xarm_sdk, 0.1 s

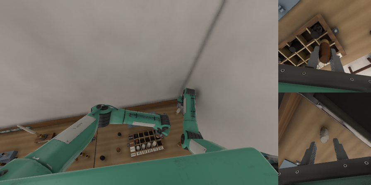R 601 -467 114, 0 1 -100, -63 -78 -1, 42. L 381 -196 119, 0 0 -100, -64 -77 0, 26. Base. Head -6 47. Camera 136 -15 882, 68 -7 -73, -11 -99 0
right.set_servo_cartesian([600.9, -466.6, 114.0, -179.4, 0.6, -39.0])
right.set_gripper_position(323)
left.set_servo_cartesian([381.5, -195.6, 119.1, -179.9, 0.0, -39.7])
left.set_gripper_position(203)
base.move(0.0, 0.0, 0.0)
head.move(-6.4, 47.0)

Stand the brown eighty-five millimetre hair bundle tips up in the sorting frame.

right.set_servo_cartesian([602.9, -467.2, 107.8, -179.6, 0.0, -39.3])
left.set_servo_cartesian([379.8, -198.3, 112.7, -180.2, -0.3, -39.7])
left.set_gripper_position(0)
base.move(-0.1, 0.0, 0.0)
